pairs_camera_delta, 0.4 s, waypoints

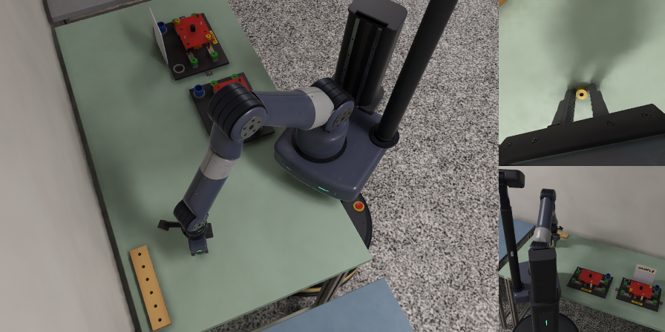R -146 233 1367, 1 50 86, -21 -84 49, 26. Base. Camera 2134, -1 -50 -87

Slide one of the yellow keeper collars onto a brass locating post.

position x=+0 y=+0 z=-1 grip=-14 | base forward=+0 left=+0 turn_left=+0.0
